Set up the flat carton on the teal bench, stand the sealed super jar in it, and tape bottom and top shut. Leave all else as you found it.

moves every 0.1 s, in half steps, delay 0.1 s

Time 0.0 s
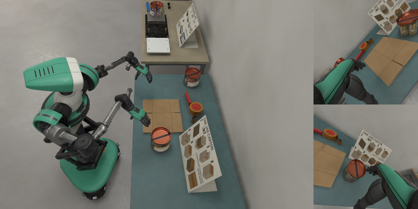C550 R488792463500600501597500475096t515488623i521606624m504606625r487607622l472604602e426750391 L489806569499600500403499526096t515512623i521394624m504394625r487393622l472396602e403809593

hold
R525510498499496497500t500504501i500495501m500495500r500495500l500497502
R564528497499490493500t500505501l500496502
R591542495499488491500t500510501i500493501m500490500r500490500l500493504
R600548495499486491500i500494500m500490500r500490500l500492504
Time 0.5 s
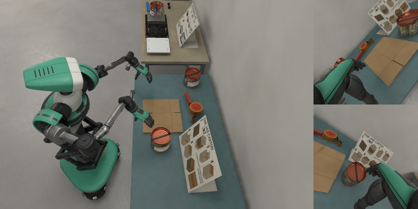C550 R500797462504600500598497480091t515494624i521600625m504600625r487600622l472600605e428753393 L489806569499600500403499526096t515512623i521394624m504394625r487393622l472396602e402809593

R599546492498486490500t500510500i500490500m500488500r500488500
R598544494498486488500t500511500i500489500m500489500r500489500l501492503
R598544494498486488500t500512500i500489500m500488500r500488500l501489502
R598546494498486488500t500512500i500489500m500489500r500490500l500490501
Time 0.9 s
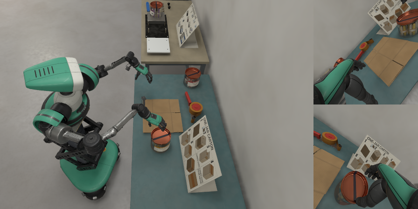C550 R524808461510599499599490492060t515509624i521585626m504583625r488583622l473586609e432760401 L489806569499600500403499526096t515512623i521394624m504394625r487393622l472396602e403809593

R598546494499486487500t500511500i500489500m500488500r500488500l500488500
R598546494501486487500t500510500i500488500m500495500r500495500l500490500
R574534495499490491500t500508500i500495500m500495500r500495500l500495500
R534514497t500502500i500496500m500496500r500497500l500497500
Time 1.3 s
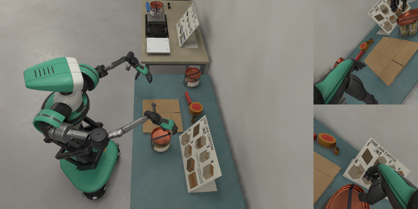C550 R541816460516599500599484500039t515521625i521574626m504575625r488575622l472576609e436767414 L489806569499600500403499526096t515512623i521394624m504394625r487393622l472396602e403809593

Rt500499500m500499500
Rt500505499i500495499m500498499r500498500
Rt500502500i500499500m500499500 L498498499
R499514502t500505499i500497499
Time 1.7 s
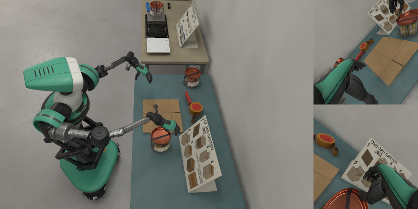C550 R541816460517599500599483500034t515523624i521571625m504572625r488572622l472575609e436767414 L489806569499600500403499526096t515512623i521394624m504394625r487393622l472396602e403809593

R498534504t500499500i500502500
R497542503i500501500
R497536501
R498532499
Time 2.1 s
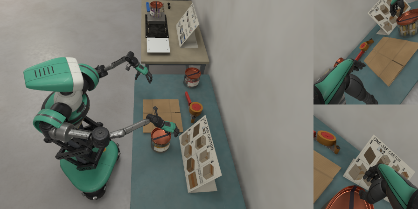C550 R541824460517599500599483500034t515522624i521571625m504572625r488572622l472575609e436770415 L489806569499600500403499526096t515512623i521394624m504394625r487393622l472396602e403809593

R500528500
R500520500
R500510500
hold
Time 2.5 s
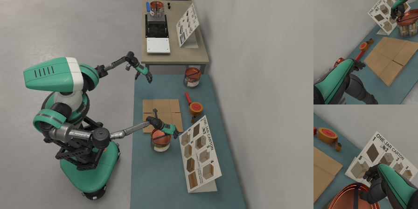C550 R541828460517599500599483500034t515522624i521571625m504572625r488572622l472575609e436773415 L489806569499600500403499526096t515512623i521394624m504394625r487393622l472396602e403809593

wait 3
Rt500502500i500497500m500497500r500496500l500497500
Rt500504500i500496500m500495500r500495500l500495500
Ri500496500m500495500r500495500l500495500
Rt500503500i500496500m500495500r500495500l500495500
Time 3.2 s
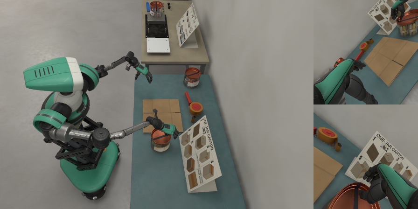C550 R541828460517599500599483500029t515525624i521568625m504568625r488568622l472571609e436773416 L489806569499600500403499526096t515512623i521394624m504394625r487393622l472396602e403809593

Rt500503500i500496500m500495500r500495500l500495500
Rt500503500i500496500m500495500r500495500l500495500
Rt500503500i500496500m500495500r500495500l500495500
Rt500503500i500496500m500495500r500495500l500495500
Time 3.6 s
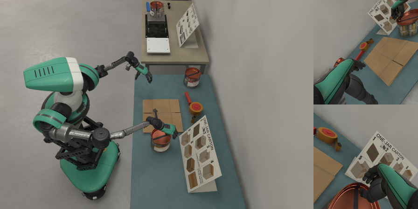C550 R541828460517599500599483500020t515528624i521564625m504562625r488562622l472565609e436773416 L489806569499600500403499526096t515512623i521394624m504394625r487393622l472396602e403809593

Rt500504500i500496500m500495500r500495500l500495500
Rt500504500i500495500m500495500r500494500l500495500
Rt500504500i500495500m500495500r500494500l500495500
Rt500504500i500495500m500495500r500494500l500495500
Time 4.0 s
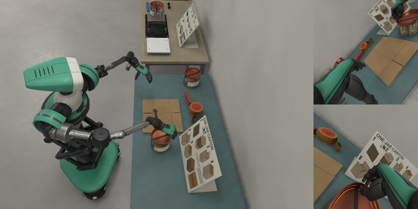C550 R541828460517599500599483500010t515532624i521558625m504556626r488556622l472559609e436773416 L489806569499600500403499526096t515512623i521394624m504394625r487393622l472396602e403809593

Rt500504500i500495500m500495500l501495500
Rt499500500i500495500m500499499
Rt500506498i500497499m500497498r500497500l500495500
Rt502518493i499492496m500494496
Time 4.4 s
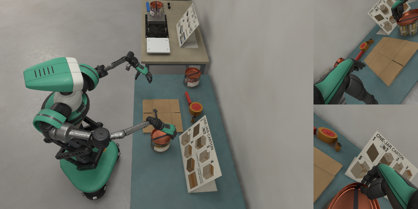C550 R541828460517599500599483500004t515534624i521552625m504554626r487551622l472553609e436773415 L489806569499600500403499526096t515512623i521394624m504394625r487393622l472396602e403809593

Rt503529487i499488493m501491495
Rt504530486i499487493m501490495r501494497
Rt504528487r501493497
Ri499485493m500489495
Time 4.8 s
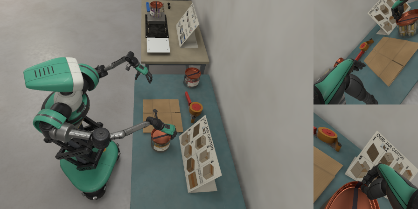C550 R541828460517599500599483500000t516538623i521552624m504553625r487549622l472550609e436773415 L489806569499600500403499526096t515512623i521394624m504394625r487393622l472396602e403809593

Rr501496498
R500496500t502523490i498487494m501492496r500499499
Rt499518493i496489495m502494497
R499496502
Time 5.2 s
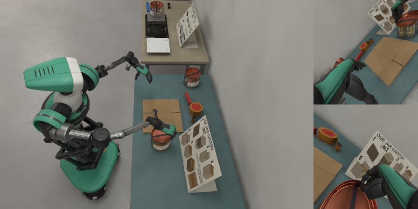C550 R541828460517599500599483500000t517538623i522552625m503552625r487547621l472550609e436773416 L489806569499600500403499526096t515512623i521394624m504394625r487393622l472396602e403809593

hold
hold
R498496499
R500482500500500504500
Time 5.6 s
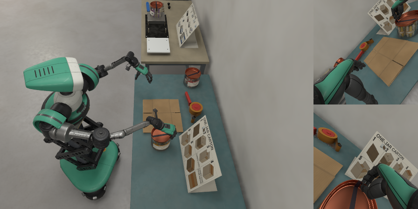C550 R541828460517599500599483500000t517538623i521552625m505552625r487547621l472550609e436772415 L489806569499600500403499526096t515512623i521394624m504394625r487393622l472396602e403809593

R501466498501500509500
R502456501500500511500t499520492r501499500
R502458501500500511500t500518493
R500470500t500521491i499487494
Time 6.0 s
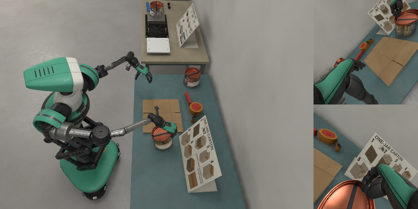C550 R541820460510600500600490500000t516538623i521552624m505552625r488546621l472550609e437769419 L489806569499600500403499526096t515512623i521394624m504394625r487393622l472396602e403809593

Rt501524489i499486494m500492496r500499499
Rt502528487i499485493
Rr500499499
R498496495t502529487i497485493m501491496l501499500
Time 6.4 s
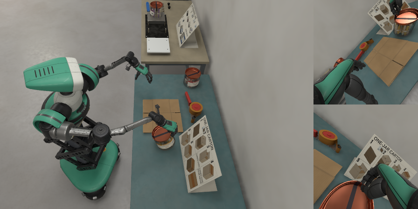C550 R541819460509600500600491500000t516537624i524551624m504551625r488546620l472550609e437768419 L489806569499600500403499526096t515512623i521394624m504394625r487393622l472396602e403809593

R492484457499500502500t502529486
R487472418
R485468393
R483474393501502503500
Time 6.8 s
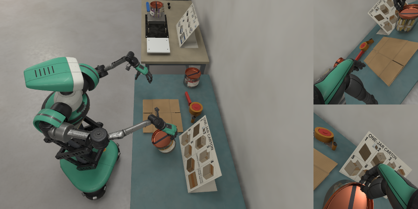C550 R539815446509600500600491500000t516537624i527548624m506552626r488546620l473549609e434766406 L489806569499600500403499526096t515512623i521394624m504394625r487393622l472396602e403809593

R483482393501506503500
R484490395502508505500
R483494393501508507500
R483496393499508506500t502531485i493487493m499490494r501498499
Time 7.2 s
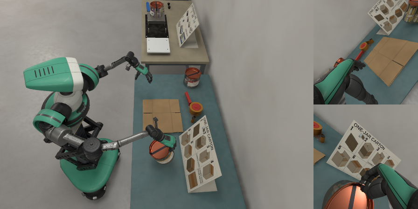C550 R535813423506600500600494495000t516536624i527548624m506552626r488546620l473549609e428765392 L489806569499600500403499526096t515512623i521394624m504394625r487393622l472396602e402809593

R484498391500508504500
R483498393500510504500
R483498393499510506500t504531485i498486493r500501500
R484496395501508507500
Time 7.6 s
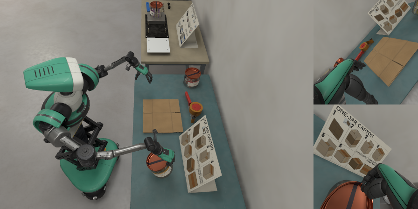C550 R532813399503600500599497488000t515537624i521550624m503551625r489544619l473549609e423765384 L489806569499600500403499526096t515512623i521394624m504394625r487393622l472396602e402809593

R486502400501508507500
R488510412500508504500
R490528441499506502500
R495544472i495485493m502491496
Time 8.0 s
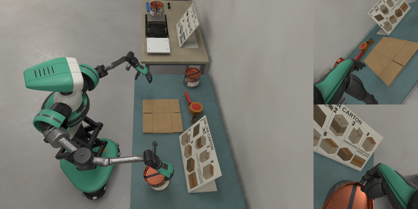C550 R529816381500600500599500483000t516537624i525549624m503551625r489545619l473549609e420767381 L489806569499600500403499526096t515512623i521394624m504394625r487393622l472396602e403809593

R498548490
R499542497
R499536502t504530485i499486493r500501501
R499530502
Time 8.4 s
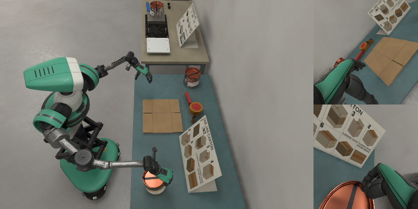C550 R529826380500600500599500483000t515538624i518551625m506551625r489545620l473549609e420771381 L489806569499600500403499526096t515512623i521394624m504394625r487393622l472396602e403809593

R500518500
hold
R497500501
Rt503528487
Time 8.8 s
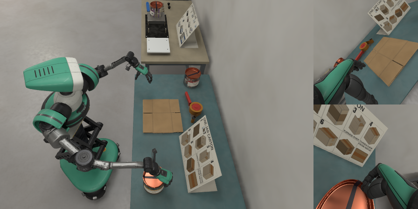C550 R529828380500600500599500483000t516539623i517552625m505551626r489546620l473549609e420772381 L489806569499600500403499526096t515512623i521394624m504394625r487393622l472396602e403809593

hold
Rt502521491i503487494m499492496 L501506498
Rt501507498i501496499m500497499 L504542485502496505500
Rt500499500i499500500m501500500 L506580470506494511500
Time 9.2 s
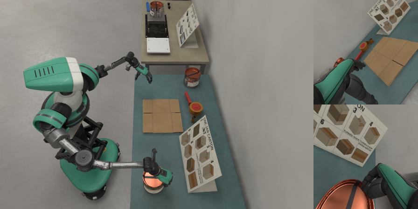C550 R529828380500600500599500483000t516538623i519553625m504551626r489546620l473549609e420772381 L489810568498600501403497524096t515512623i521394624m504394625r487393622l472396602e402809593

Ri497501500m501501500r500502500l500502500 L506596461507494514500
Ri499499499r500501500l500501500 L502598455508494512500
Ri499500499r500501500l500501500 L494596452509496510500
R500494500t500497500i499503500m501504500r500504500l500504500 L488592447509498508500
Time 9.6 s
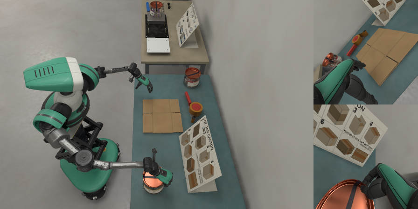C550 R529828380500600500599500483002t516536624i517554625m505553626r489547620l473550609e420772381 L489831559488599507403486520096t515512623i521394624m504394625r487393622l472396602e400811592

R500464500t499490500i500511501m500510500r500516501l500513500 L483588443508500508500
R500428500t499482500i502516501m500515501r499521502l500521500 L481586438507502505500
R500410500t499487501m499510500r500515501l500518500 L476580435507502503500
R500416500t500494500i503509500m499507499r499510500 L471576431506504502500
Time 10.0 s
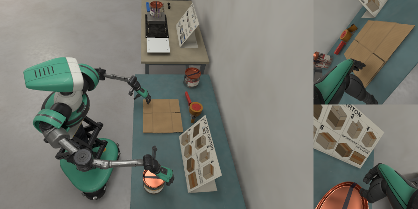C550 R529816380500600500599500483030t515522624i518568626m505567627r488567622l473569609e420767380 L485850546483598513404480519096t515512623i521394624m504394625r487393622l472396602e400814589

R500446500m499505499r500505500l500505500 L468570428504506502500
Rt500501500 L465566424504508500500
Rr500502500 L451582416504510506500m503499501
R506506501i501500500 L441596409503512514500i503503502m505500503
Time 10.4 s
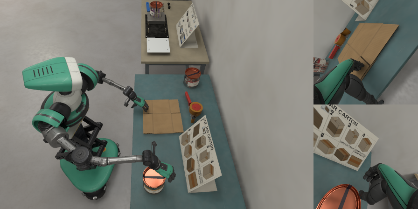C550 R528808380500600500599500483035t515522624i520571625m504572626r488571622l473574609e420764381 L480857532493598517403489522096t515512623i515389621m497390622r486393622l472396602e398818585

L514502508501500503500t500499500i507508503m507505504r502501500l500501500
L512502507i507508504m507506505
Li505506502m506505503
Li503501500m504501501l500501501
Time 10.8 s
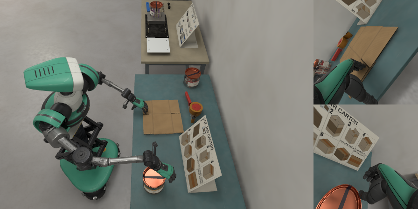C550 R529809380500600500599500483035t515522624i521571625m504572626r488572622l473574609e420764381 L483856532496598517403492521096t515511623i521398625m503396626r488394622l472397602e398818585

Lm504500501
L497510503i502501500
L498508504i501501501m504501501l500499500
L498506504
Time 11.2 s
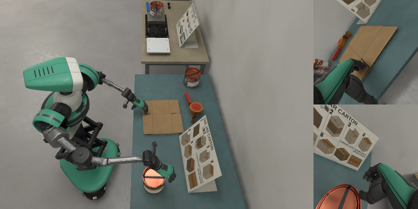C550 R529809380500600500599500483035t515522624i521571625m504572626r488572622l473574609e420764381 L482855532495598517403491521096t515511623i523396625m504395626r488394622l472397603e398818585

L497504503m503501500
Li499501500
L499502502i499500500m502502500
L499500502i499500500
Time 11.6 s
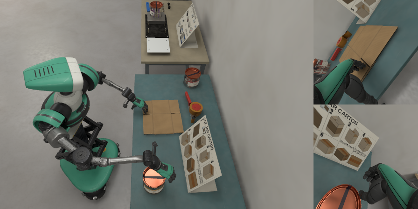C550 R529809380500600500599500483035t515522624i521571625m504572626r488572622l473574609e420764381 L482855532494598517403490521096t515511623i523396625m506394626r488394622l472398603e399818585

L498500504i499500500
Ri500501500l500501500 Lt500498501i499502500m500505500r500502500l499500500
R478484506t500499500m500501500r500501500 L497484501t500501500i499499499m500501500r500499500l500498499
R445462516501502503500t501500500 L494458499i499498499
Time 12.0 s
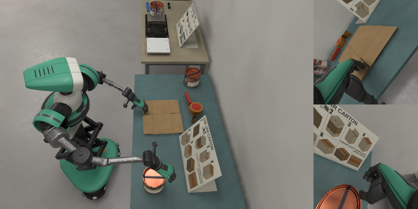C550 R526807381500600500598500483036t515521624i521572625m504572626r488573622l473575609e419764379 L482853532492598518403489522096t515511623i521397624m506397626r488394622l472398603e399818586

R420458525503504508500t500494500i500506500m500506500r500506500l500506500 L480450481498504499500i499497499m499497500l500497498
R407472534504506515500t500496500i500505500l500505500 L462466456493512497500i500498500m498498500
R405486540506508522500t500495500i500505500l500505500 L455486433489518495500
R405490540505510524500i500503500m500503500r500503500l500504500 L454502419486522492500
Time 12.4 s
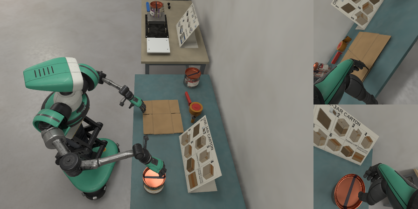C550 R509801387491600503597509479045t515517624i521577626m504578626r488578622l473580610e407760369 L475847524496599514405492529096t515512623i521393624m504394626r488393622l472398604e398818585

R405492540507510525500t500495500i500504500m500504500r500504500l500504500 L459512413486524492500
R405492540507510525500i500504500m500505500r500504500l500506500 L461518407484524491500
R404490542507510525500t500495500i500504500r500504500l500503500 L460520405484524491500
R404490542507510525500t500491500i500508500m500508500r500508500l501504500 L452520403484524491500
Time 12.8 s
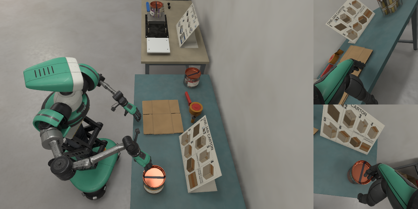C550 R488800396476597508593526472055t515512624i521582626m504582626r488582622l472586610e400758364 L467851504504600503411502546096t515512623i521394624m504394626r488393622l473398604e395822581

R428492530505508519500t500487500i500512500m500512500r500513500l501507498e480486491 L445516405484524491500
R466496514t500484500i500515500m500516500r500514500l500511496e489492495 L437512408484524491500
Rt500483499i500513500m500517500r500514500l500511496e498498499 L433508413486520492500
Rt500488498i500509499m500512499r500513500l499512494 L426508418492514494500
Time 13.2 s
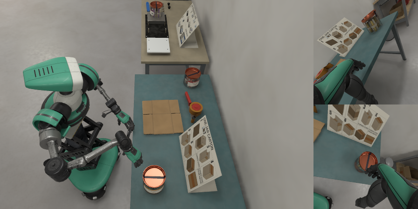C550 R478799400468594511589534469090t515494624i521599626m504600626r488598622l473597606e396757362 L454854483510599492421513560096t515512623i521394624m504394626r488393622l473398604e390827575

Ri500507498 L423500426494508498500
L418500437
Rt500499500m500501500 L422504438498500499500
L431516432
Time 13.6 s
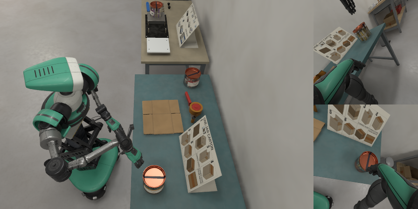C550 R478799400468594511589534470096t515488623i521606624m504606625r488607622l472603603e397757363 L437854468511599489423516562096t515512623i521394624m504394626r488393622l472398604e380831565

L436526425
L440528422
L453520441
R500500500 L479510473
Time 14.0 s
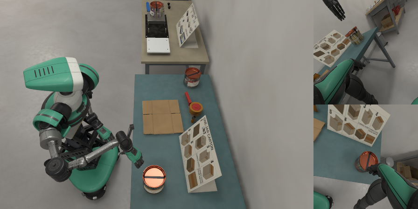C550 R478799400468594511589534470096t515488623i521606624m504606625r488607622l472603603e397757363 L425859453512599489423516562096t515512623i521394624m504394626r488393622l473398604e373834553

L496502494
L502500501
hold
hold
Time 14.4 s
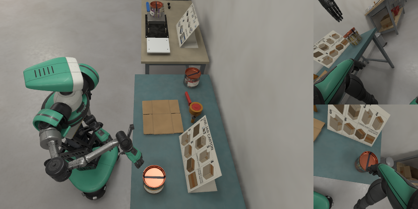C550 R479799400468594511589534470096t515488623i521606624m504606625r488607622l472603603e397757363 L424859452511599489423516562096t515512623i521394624m504394626r488393622l473398604e373834552

hold
R499500502 L501500503e507500505
Le507500505
hold
hold
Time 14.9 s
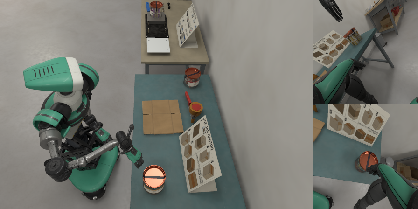C550 R479799400468594511589534470096t515488623i521606624m504606625r488607622l472603603e397757363 L424859453511599489423516562096t515512623i521394624m504394626r488393622l473398604e374834553

R500500500
hold
R502502505503502499500
R503504512507504499500
R502506520512508498500
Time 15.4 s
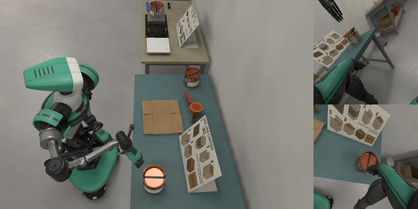C550 R479800402468594514589534469096t515488623i521606624m504606625r488607622l472603603e397757363 L424860453511599489423516562096t515512623i521394624m504394626r488393622l473398604e374834553

R503506528518512499500
R506508537522516499500
R507510544527520498500
R508510551532524501500
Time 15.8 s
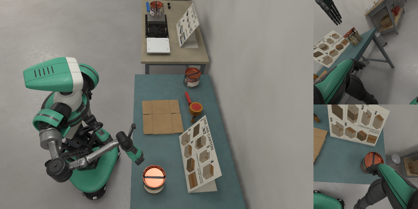C550 R480801410472591532585539465096t515488623i521606624m504606625r488607622l472603603e397760363 L424860453511599489423516562096t515512623i521394624m504394626r488393622l473398604e374834553

R508506558539528501500
R507504564542534503500e502510501
R508502567547538507500
R509496571552540511500
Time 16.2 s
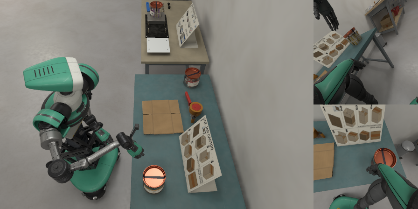C550 R482802425481575563574553460096t515488623i521606624m504606625r488607622l472603603e398762363 L424859453512599489423516562096t515512623i521394624m504394626r488393622l473398604e374834553

R511492572556544517500
R511486570560548523500
R513482566564550528500
R513476562568552535500
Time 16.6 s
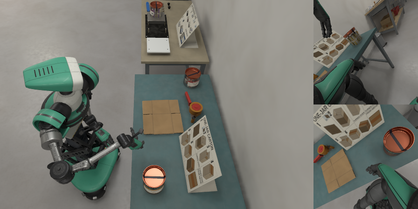C550 R486798441499538592550580467096t515488623i521606624m504606625r488607622l472603603e398768363 L424860453511599489423516562096t515512623i521394624m504394626r488393622l473398604e374834553

R515474556571554543500
R516472548575556549500
R520472539576556556500
R522472529579554564500
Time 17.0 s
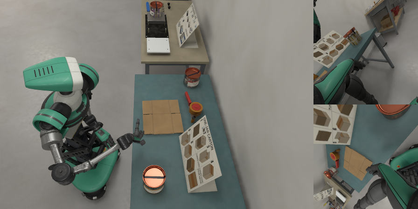C550 R491790452534492594509599505096t515488623i521606624m504606625r488607622l472603603e398774363 L424860453511599489423516562096t515512623i521394624m504394626r488393622l473398604e374834553

R524474521585554571500
R528476512589552577500
R531478504595550582500
R536478498605550586500
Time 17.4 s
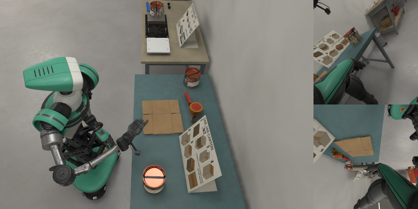C550 R500783453582474551471558576096t515488623i521606624m504606625r488607622l472603603e397780364 L424860453511599489423516562096t515512623i521394624m504394626r488393622l473398604e374834553

R543478490609552586500
R548484484604550577500
R550492480590550565500
R545504480572550555500
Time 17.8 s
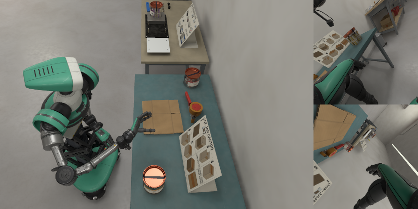C550 R510782449599500511490487599096t515488623i521606624m504606625r488607622l472603603e399785366 L424860453511599489423516562096t515512623i521394624m504394626r488393622l473398604e374834553

R537514479558550549500e525512517
R528526479544548545500e526512520
R518538477532546546500e526506520
R509540473525546548500e526498520
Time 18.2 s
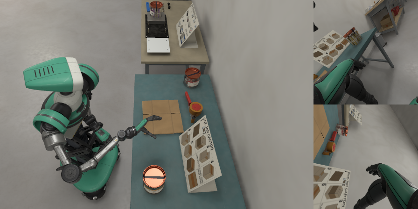C550 R516789443591537482534457584096t515488623i521606624m504606625r488607622l472603603e404787370 L424859453512599489423516562096t515512623i521394624m504394626r488393622l473398604e374834553

R498546469522546551500e526498520
R490544463522546551500e524500519
R483540458524546550500e521502518
R478532454527548549500e519502517
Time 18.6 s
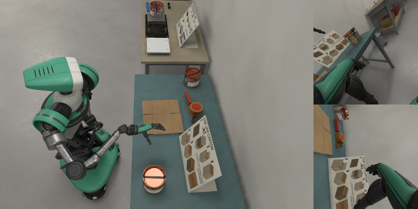C550 R512801433557575465577466554096t515488623i521606624m504606625r488607622l472603603e409787374 L424860453511599489423516562096t515512623i521394624m504394626r488393622l473398604e374834553

R472526453530550547500e515504515
R466520453533550545500e512506514
R463514454534550543500e510508513
R462508456533548540500e508508512
